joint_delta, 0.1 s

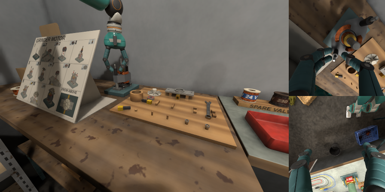R joints 79 111 -53 131 113 -88 -47, 304 -357 195, 0 0 -100, 0 100 0, 126, tips 0 -75 146, 12 74 147, -12 74 147. L joints 120 95 -121 89 -72 77 -21, 437 511 129, -3 6 -100, 85 -52 -6, 23, tips 0 20 146, 12 -20 147, -12 -20 146. Torso joints 469. Base. Head 44 23. Camera 174 65 195, 66 65 -38, 70 -71 0

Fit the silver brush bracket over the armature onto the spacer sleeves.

R500500500500500500500500 L502501501500500503500505t500504500i500496500m500496500 B500500500
